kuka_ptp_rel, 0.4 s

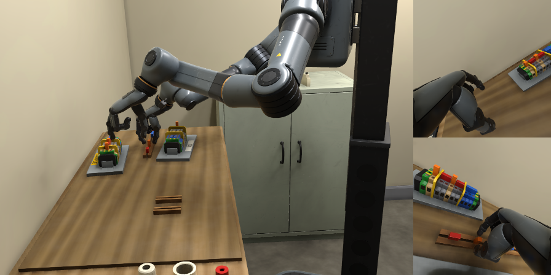R joints 45 1 -62 59 6 -63 72, 621 99 46, 0 1 -100, 100 0 0, 11, tips 17 27 124, 25 64 125, 6 44 75, -13 40 67. L joints -3 58 -12 120 22 -75 63, 517 398 173, 1 0 -100, -87 -49 -1, 46, tips 16 -3 123, 27 -89 125, 6 -44 74, -13 -40 66. Torso joints 805. Base. Camera -106 1371 546, 35 -88 -33, -93 -35 -5

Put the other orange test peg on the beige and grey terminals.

R: PTP_REL {A1 -0.02, A2 0.02, A3 -0.01, A4 0.06, A5 -0.02, A6 -0.04, A7 0.01}
R: GRIP(0.6)
R: SET_thumb({thumb_x 0.0, thumb_y 4.5, thumb_z 0.1})
R: SET_index({index_x -0.7, index_y -7.4, index_z 0.2})
L: GRIP(46.7)
